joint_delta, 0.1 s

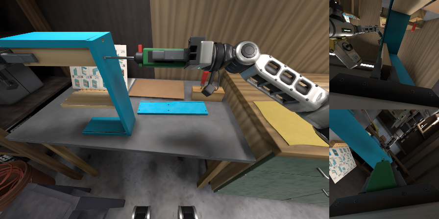R joints 66 43 -56 111 133 -35 -19, 424 16 358, 5 100 -1, -88 5 48, 42. L joints 84 71 -76 62 -4 101 96, 439 354 357, -4 -100 0, 100 -4 0, 16. Torso joints 384. Base. Head 0 44. Camera 122 0 461, 72 0 -70, 0 -100 0

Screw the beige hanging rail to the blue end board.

R501491493502498513513490 L498494502507501500490484 B500500500
